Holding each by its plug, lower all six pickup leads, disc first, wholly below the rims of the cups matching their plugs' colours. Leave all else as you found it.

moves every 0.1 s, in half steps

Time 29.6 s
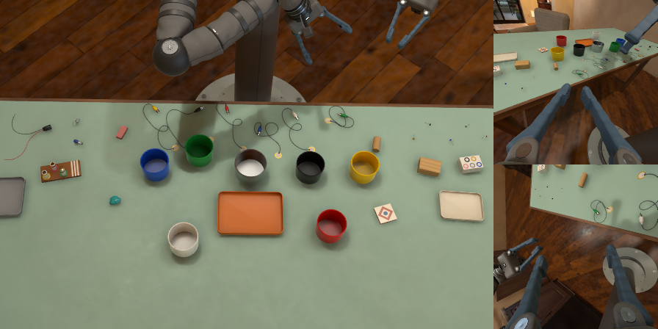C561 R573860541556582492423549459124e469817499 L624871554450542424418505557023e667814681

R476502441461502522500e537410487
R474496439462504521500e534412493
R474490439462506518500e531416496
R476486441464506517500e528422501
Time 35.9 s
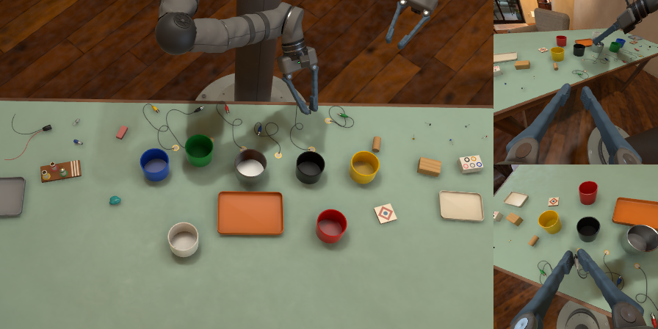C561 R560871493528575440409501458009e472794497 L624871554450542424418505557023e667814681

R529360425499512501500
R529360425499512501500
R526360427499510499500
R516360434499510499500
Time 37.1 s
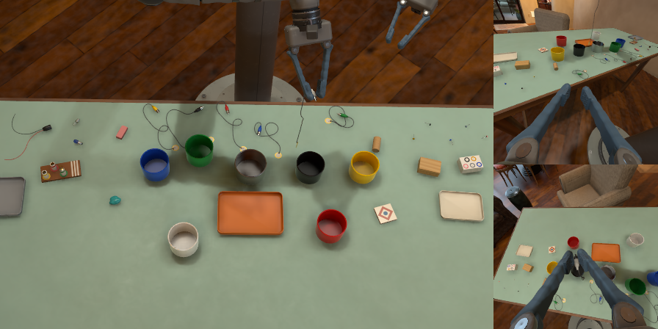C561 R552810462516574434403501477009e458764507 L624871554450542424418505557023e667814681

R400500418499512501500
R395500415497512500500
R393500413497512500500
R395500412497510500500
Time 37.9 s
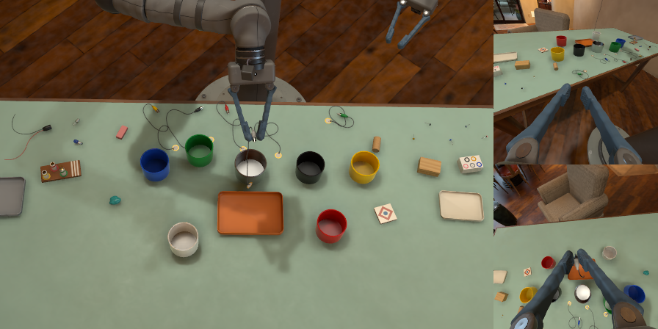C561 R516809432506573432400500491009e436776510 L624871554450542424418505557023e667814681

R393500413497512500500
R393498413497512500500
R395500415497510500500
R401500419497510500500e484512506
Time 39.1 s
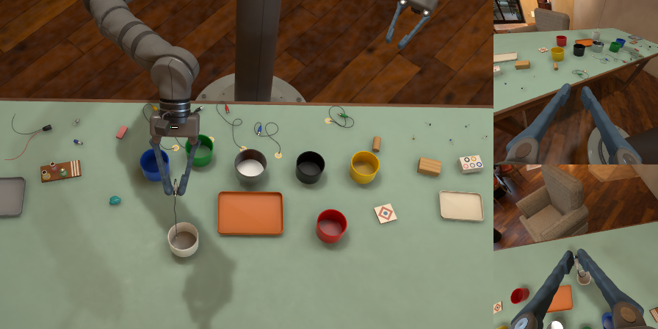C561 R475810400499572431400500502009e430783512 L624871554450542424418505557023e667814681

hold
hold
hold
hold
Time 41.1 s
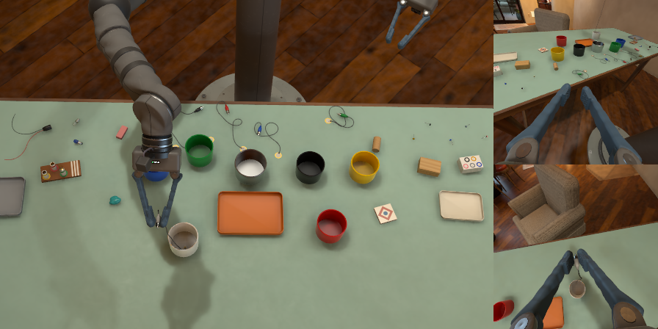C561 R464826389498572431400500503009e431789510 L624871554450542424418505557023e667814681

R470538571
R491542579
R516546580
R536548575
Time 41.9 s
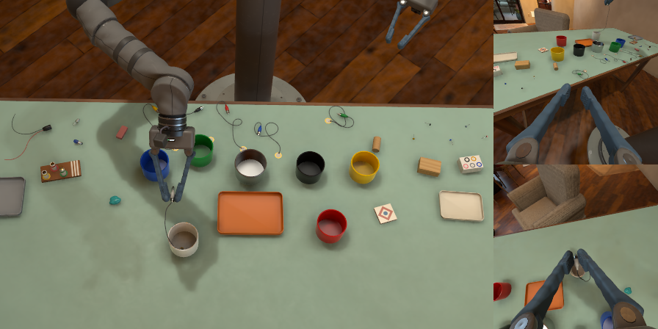C561 R473841410498572430400500503009e418794518 L624871554450542424418505557023e667814681

R585536468
R575534445
R554534426
R533532412
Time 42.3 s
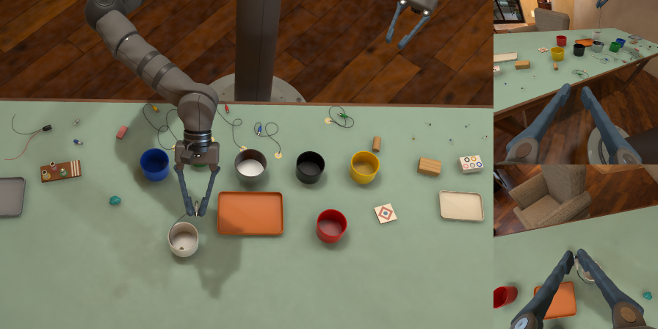C561 R486847402498572431400500503009e431795509 L624871554450542424418505557023e667814681

R504532407
R477532404
R446534414
R422536427e526522490
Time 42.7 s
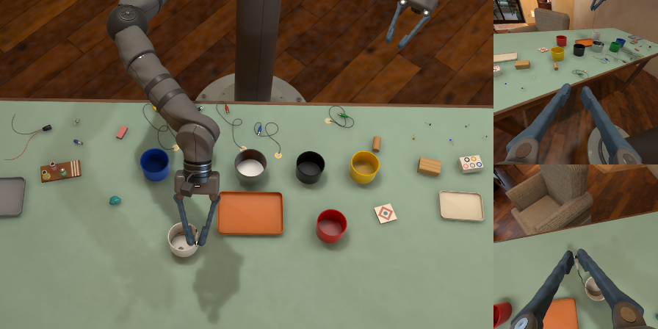C561 R484853386498573431400500503009e443798503 L624871554450542424418505557023e667814681

R400536456
R386534485
R383536526
R394534562
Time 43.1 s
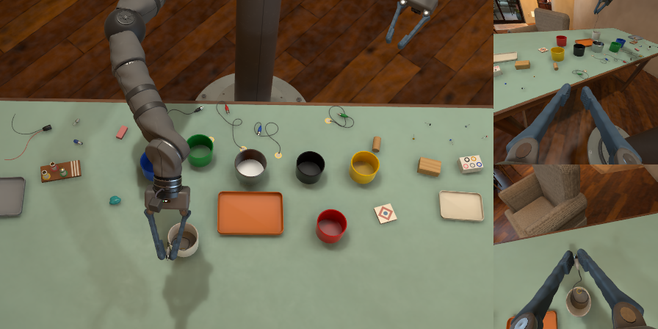C561 R466859383498572431400500503009e438801505 L624871554450542424418505557023e667814681

R431528602
R473516628
R531506626
R576502604e463492528
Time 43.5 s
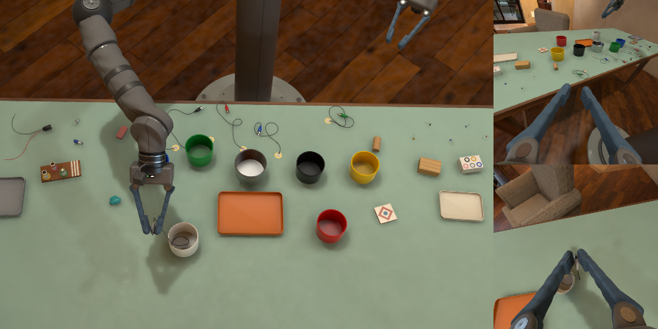C561 R459863402498571430400500503009e418802518 L624871554450542424418505557023e667815681

R608500556e518490487
R617498509
R602498460
R572504428
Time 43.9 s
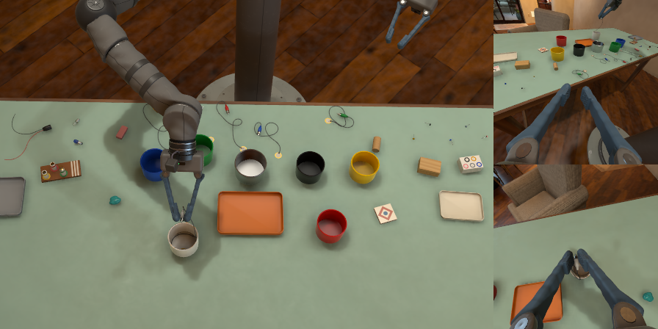C561 R478863406498572430400500502009e424801513 L624871554450542424418505557023e667814681

R529512413
R491520416
R459526437
R442530466
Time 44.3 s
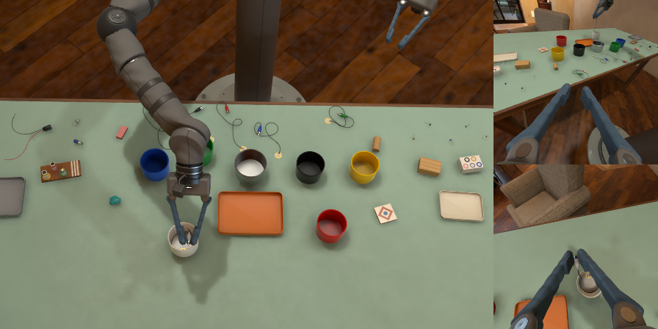C561 R479866393498572431400500503009e436803507 L624871554450542424418505557023e667814681

R443532498500498500500
R455538519506498500500
R475544531510500499500
R490554536514500501500
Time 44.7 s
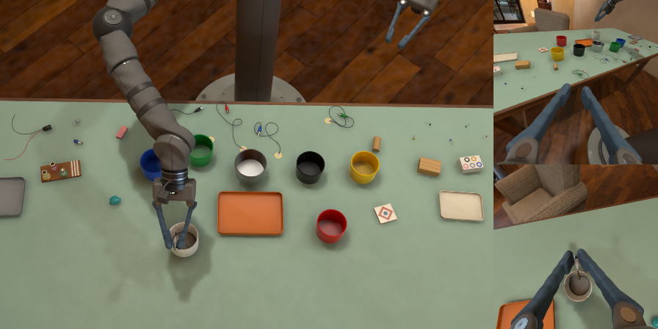C561 R471872394499574433400500502009e432805509 L624871554450542424418505557023e667814681

R503566538517500501500e506506497
R511574539521500499500
R514574536521500499500
R513572532520500501500
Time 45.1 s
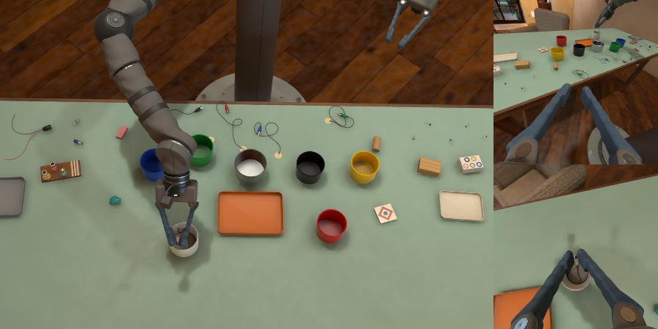C561 R472884401499581442400500502008e433807508 L624871554450542424418505557023e667814681

R509566524516500499500
R506556519511500500500
R502540511
R501526507503500500500
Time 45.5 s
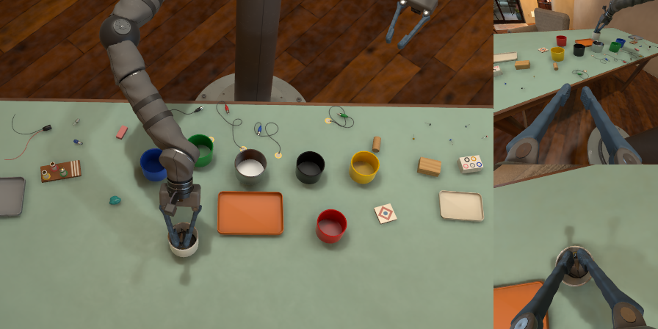C561 R473894404499585448400500502009e436810507 L624871554450542424418505557023e667814681

R500514503
hold
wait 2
R500500500500500500514
hold
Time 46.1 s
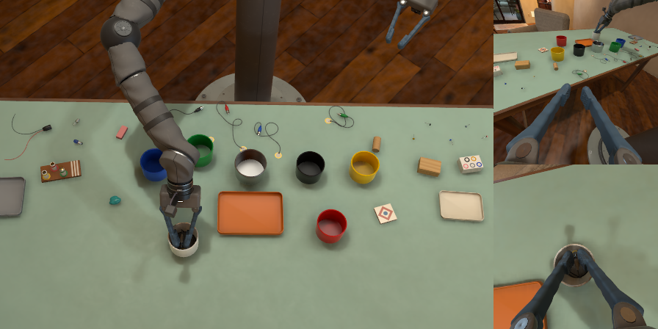C561 R473896405499586448400500502009e436811507 L624871554450542424418505557023e667814681

hold
hold
hold
hold
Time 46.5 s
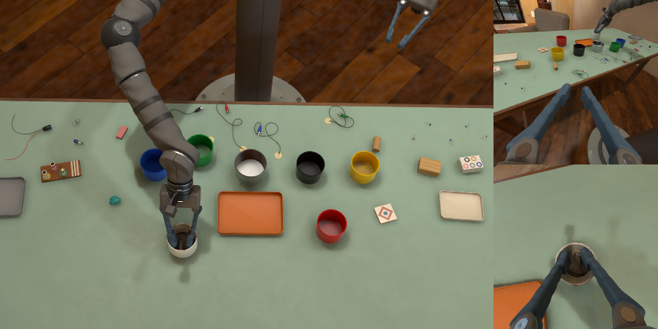C561 R473896405499586448400500502023e436811507 L624871554450542424418505557023e667814681

hold
hold
hold
R501480504
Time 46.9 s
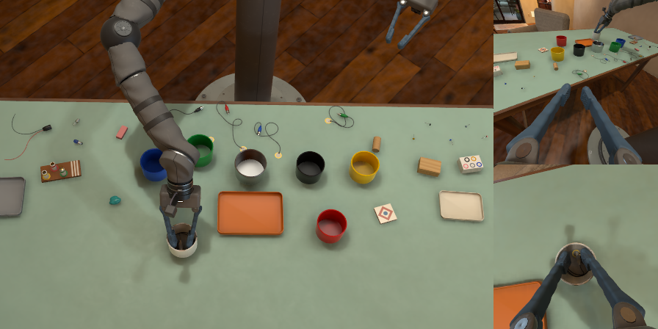C561 R473896405499586448400500502023e436811507 L624871554450542424418505557023e667814681

R502458511
R503426519500496500500
R507412529500492500500
R528418551499484499500
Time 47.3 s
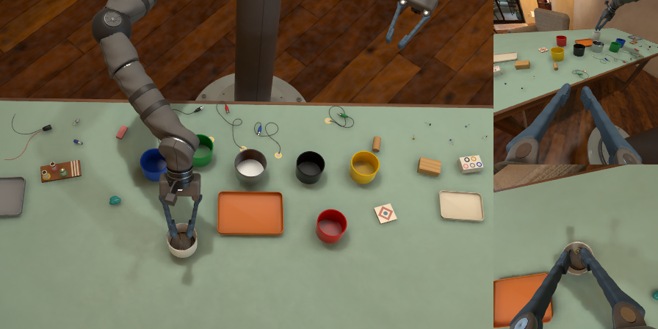C561 R474884408500585448400500499023e431807509 L624871554450542424418505557023e667814681

R551438573497478500500e449470530
R574462589496474498500e455478528
R584480597494470500500
R588494601496470498500
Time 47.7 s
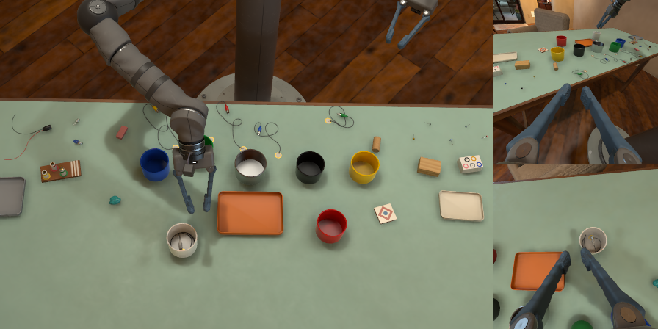C561 R487877423509583446401500483023e423802514 L624871554450542424418505557023e667815681

R589498603496470498500
R592502603496470498500
R593504602496470498500
R592504600496470498500
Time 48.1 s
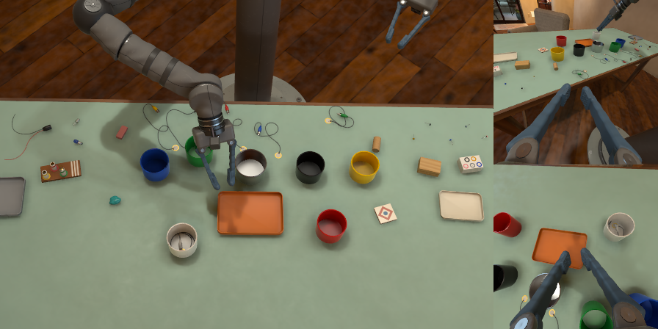C561 R503877441519582445406500466023e420803517 L624871554450542424418505557023e667815681

R592506600497470497500
R591506601497470497500e512502492
R591506601497470497500e516502488
R592506600496470496500e523504484
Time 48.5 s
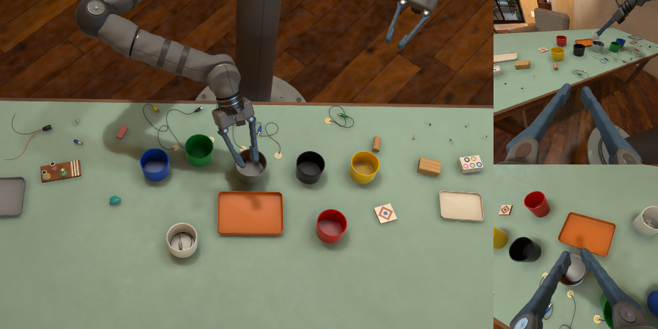C561 R519878458530580448413500450023e422804515 L624871554450542424418505557023e667814681

R592508600496470496500
R592510600496470496500
R591510601497470497500
R593510602497470497500
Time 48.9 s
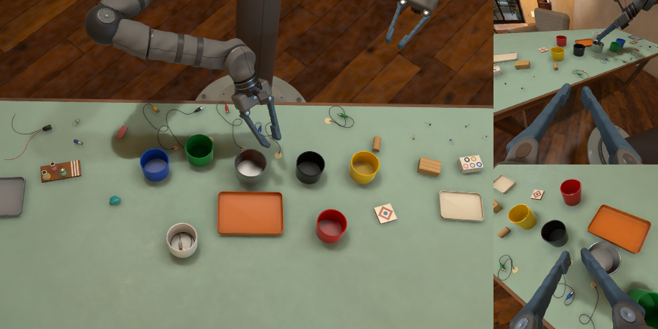C561 R535879476540578452424500436023e427806512 L624871554450542424418505557023e667814681

R593510602496470496500
R594512599496470496500
R594512599497470494500
R595514597497470494500e575522469
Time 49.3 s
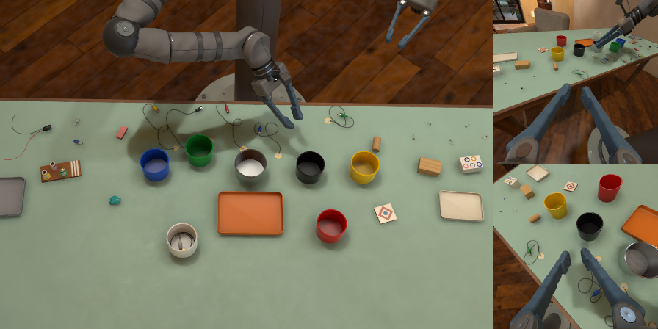C561 R551882493550576458436500423023e438810506 L624871554450542424418505557023e667814681

R596516596497470494500
R597518593497470494500
R597522590497470494500
R590524577499474496500
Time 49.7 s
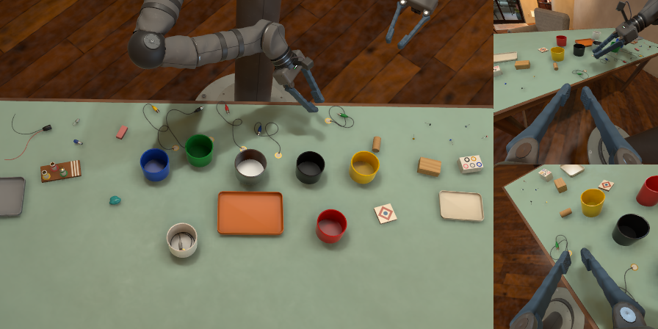C561 R568885509559574467451500413023e453815501 L624871554450542424418505557023e667814681

R579528563499476496500
R562526541499482496500
R543524523500488497500
R525516510500492497500
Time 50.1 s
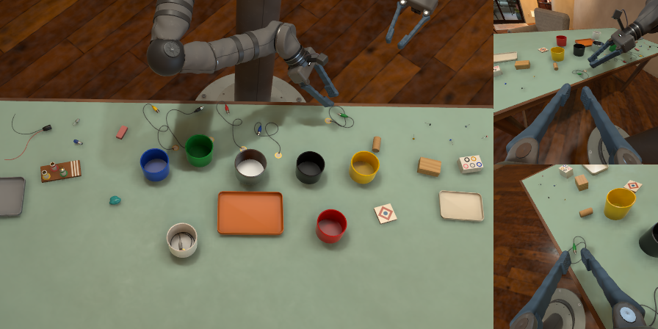C561 R579889516563572472460500408023e464820500 L624871554450542424418505557023e667814681

R511508503
hold
R499500499500500500500
hold
hold
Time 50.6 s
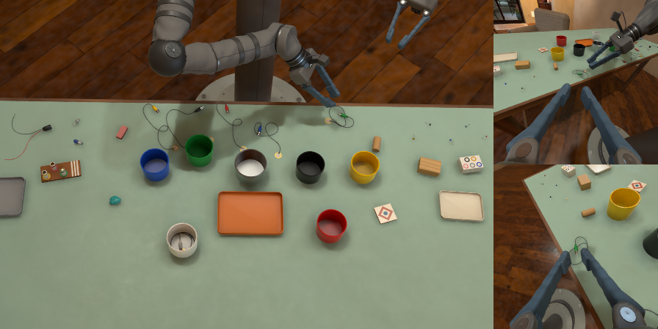C561 R580890516564572473461500408023e465821500 L624871554450542424418505557023e667814681

R516516494
R533534489
R547550484
R550552481
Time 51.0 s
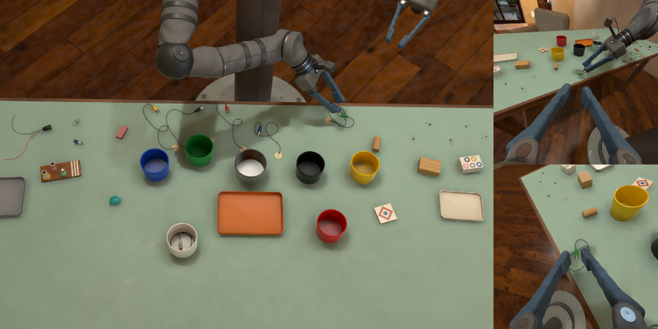C561 R585896514564572473461500408023e469824500 L624871554450542424418505557023e667814681

R543548482
R535540484
R522530491
R514520495
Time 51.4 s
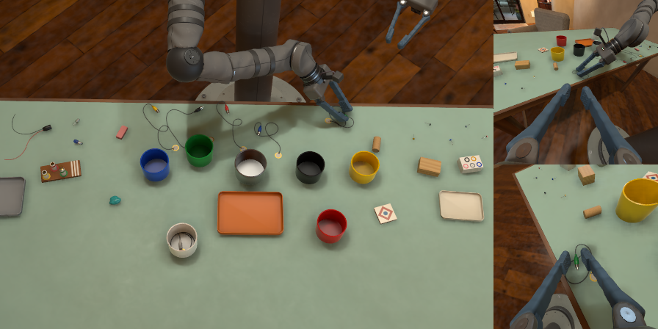C561 R591903511564572473461500408023e475828501 L624871554450542424418505557023e667814681

hold
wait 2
R501504499500500500485
hold
hold
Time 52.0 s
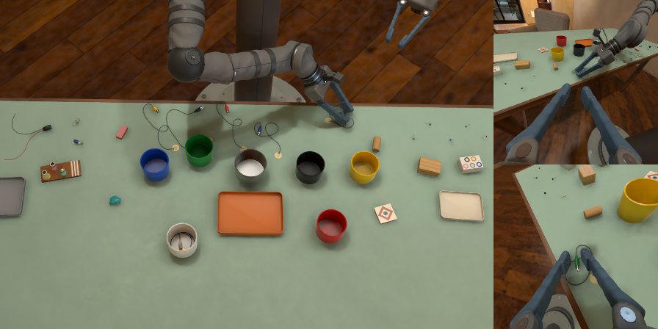C561 R592903511564572473461501408022e476828501 L624871554450542424418505557023e667814681

hold
hold
hold
hold
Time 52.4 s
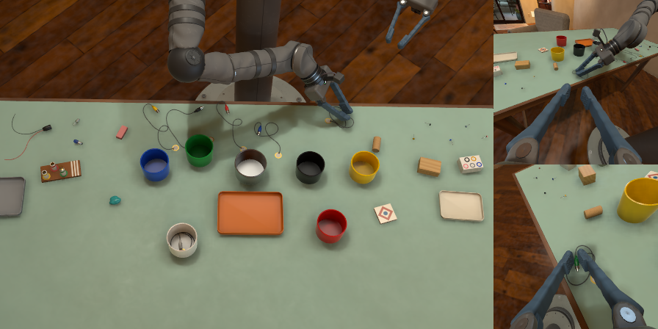C561 R592903511564572473461501408009e476829501 L624871554450542424418505557023e667814681

hold
R497488500
R494466500
R487432498499502501500
R480404496500504503500
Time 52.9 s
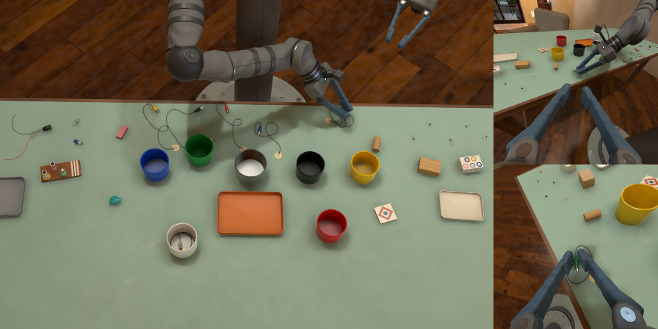C561 R591898511564572473461500408009e475825500 L624871554450542424418505557023e667814681

R472382496501506504500
R468370497503506506500
R463362496503506506500
R462360497503508506500
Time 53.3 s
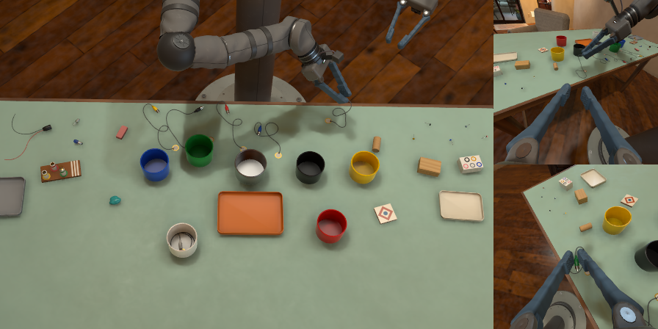C561 R586876510561574471458500409009e471810497 L624871554450542424418505557023e667814681

R462360497503508506500
R463360498503508506500
R462360497503508506500
R462360497503508506500
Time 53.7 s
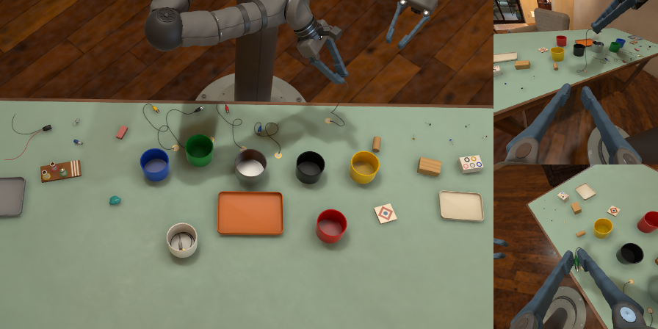C561 R579852510558575469453500412009e465791498 L624871554450542424418505557023e667815681

R459360494504508507500
R458360493504508507500
R455360490504508507500
R454362488503508506500
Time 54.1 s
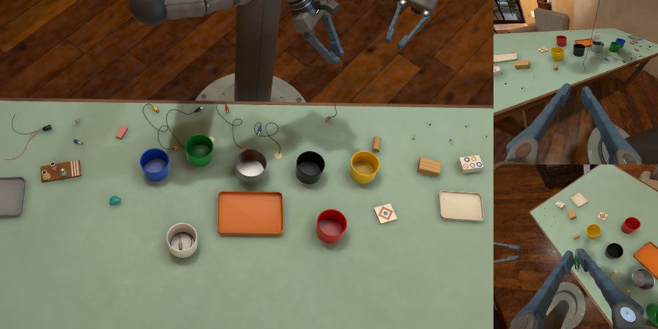C561 R572828508554578468449500414009e457774503 L624871554450542424418505557023e667815681

R447380484503508506500
R436404480504506504500
R422440474504508504500
R411472471504508504500
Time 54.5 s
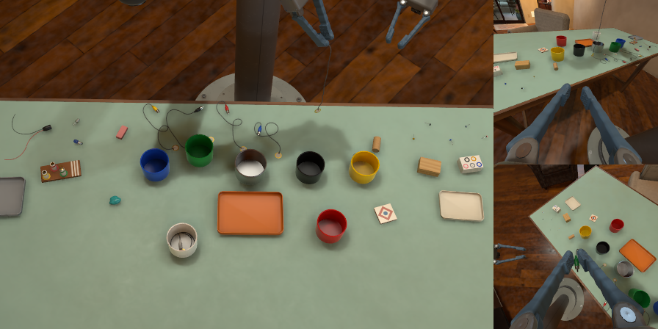C561 R561810505551580467445500416009e447767509 L624871554450542424418505557023e667815681

R399492467504508507500e411518533
R390500466504508507500
R383500464503508506500
R381502462503508506500
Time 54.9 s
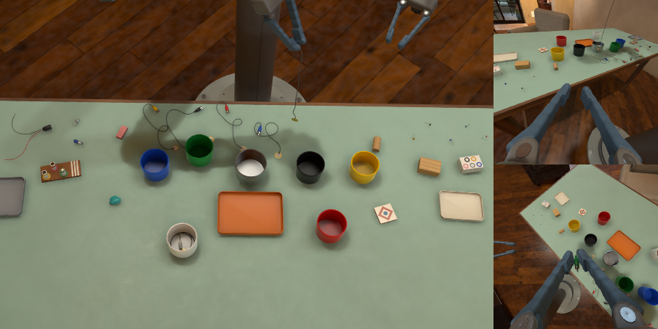C561 R542809499547582467441500419009e430772516 L624871554450542424418505557023e667815681

R381500462503508506500
R381500462504508507500
R380500461504508507500
R380500461505508506500
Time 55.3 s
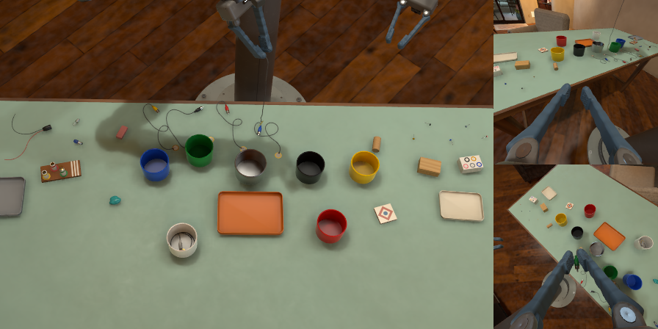C561 R522809493543584466438500422009e415781524 L624871554450542424418505557023e667815681

R380500461504508504500
R383500461503508506500
R390500463503508506500
R398502466503506506500
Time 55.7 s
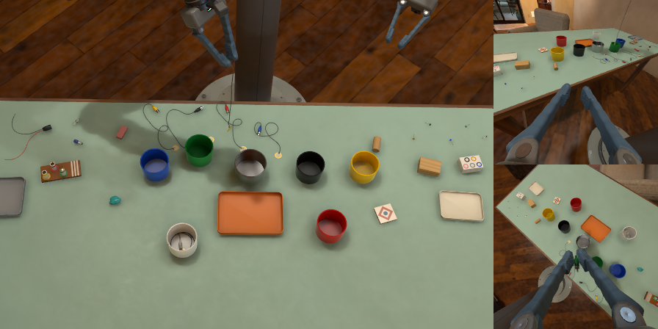C561 R501809487540585466435500424009e404790533 L624871554450542424418505557023e667815681

R409502469503506503500
R419500474503504503500
R434500479
R446500482
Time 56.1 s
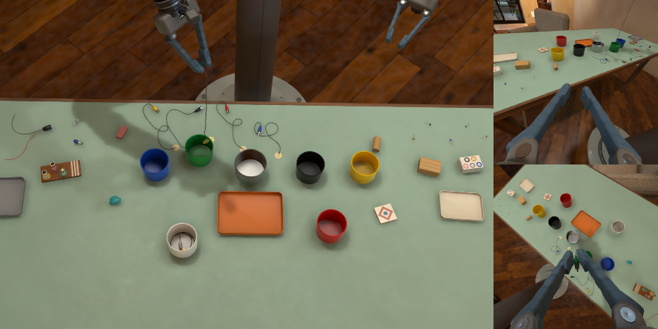C561 R487809482538586467433501426009e400796540 L624871554450542424418505557023e667815681

R458500487
R469500490
R483500494
R492500497
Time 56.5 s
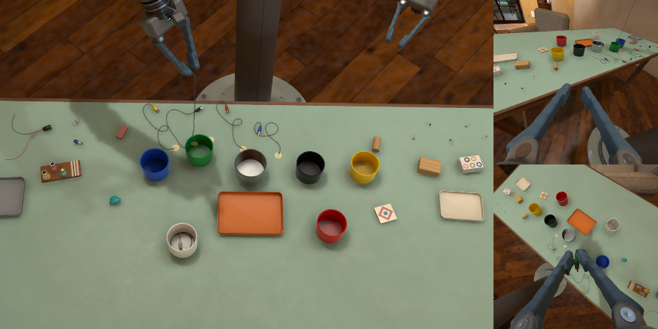C561 R480809480537587467433501426009e398798542 L624871554450542424418505557023e667814681

hold
hold
hold
hold
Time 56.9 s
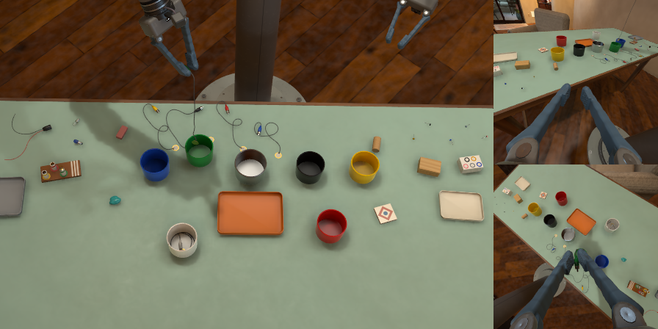C561 R480809480537587467433501426009e398798542 L624871554450542424418505557023e667814681

hold
hold
hold
hold
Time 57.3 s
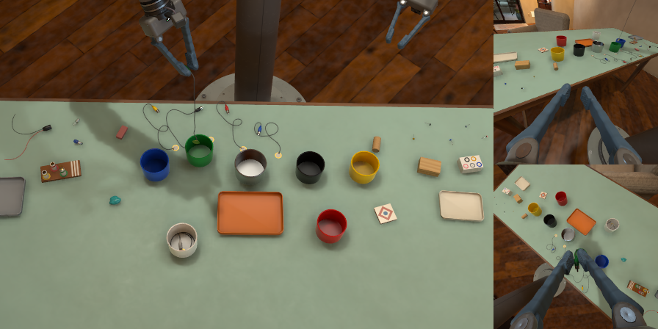C561 R480809480537587467433500426009e398798542 L624871554450542424418505557023e667814681

hold
hold
hold
hold
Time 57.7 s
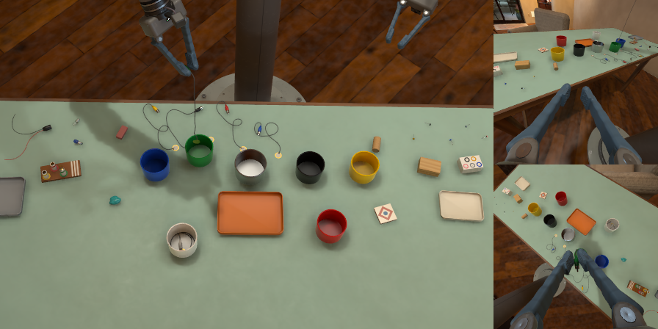C561 R480809480537587467433500426009e398798542 L624871554450542424418505557023e667814681

hold
hold
hold
hold
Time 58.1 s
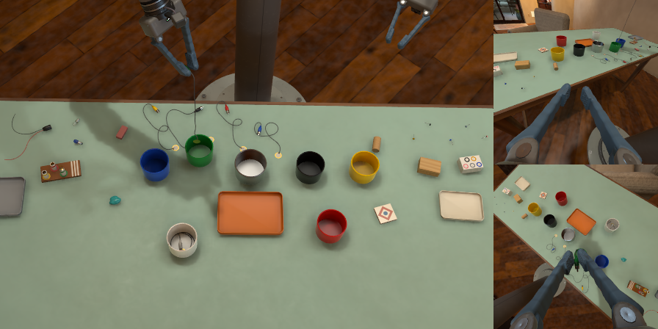C561 R480809480537587467433500426009e398798542 L624871554450542424418505557023e667814681

hold
R500502500
R497514506
R494530511499500501500
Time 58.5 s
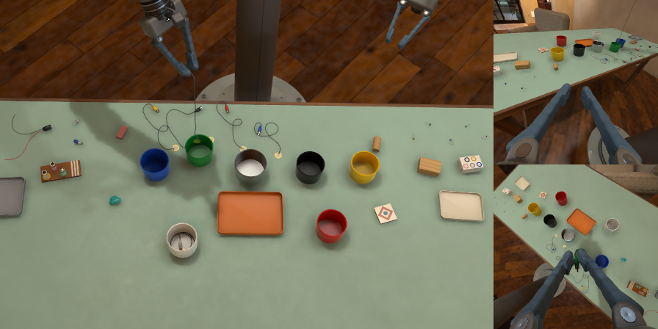C561 R480810480537587467433500426009e398798542 L624871554450542424418505557023e667814681

R488546525
R482552533e479542539
R469542534
R455528522
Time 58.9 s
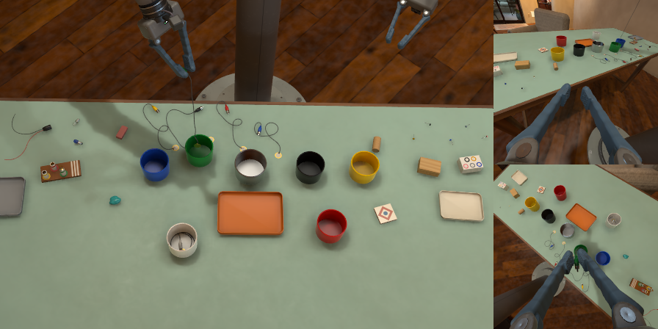C561 R477818485537586466433499426009e394804549 L624871554450542424418505557023e667814681

R449522501
R453522481
R462524459
R474526445
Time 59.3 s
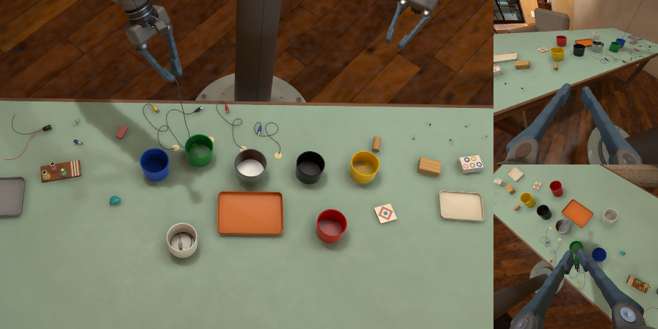C561 R469822483537587466433500426009e392809554 L624871554450542424418505557023e667814681

R493528433
R513532431
R537538436
R556542446
